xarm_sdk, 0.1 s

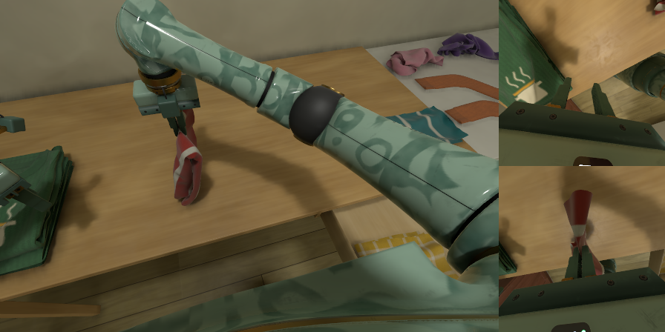R 499 45 1028, 0 3 -100, -1 -100 -3, 4. L 419 351 992, 0 1 -100, -71 -71 0, 39. Base. Head -15 56. Camera 124 -18 1394, 54 -14 -83, -26 -97 0
right.set_servo_cartesian([499.0, 45.1, 1028.3, -178.4, -0.1, -0.5])
right.set_gripper_position(27)
left.set_servo_cartesian([418.5, 351.0, 992.0, -179.8, 0.2, -45.1])
left.set_gripper_position(302)
base.move(0.0, 0.0, 0.0)
head.move(-15.0, 56.0)

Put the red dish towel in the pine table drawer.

right.set_servo_cartesian([489.1, 45.2, 1046.8, -179.4, 0.2, -0.5])
right.set_gripper_position(42)
left.set_servo_cartesian([418.5, 350.9, 992.2, -179.8, 0.2, -45.2])
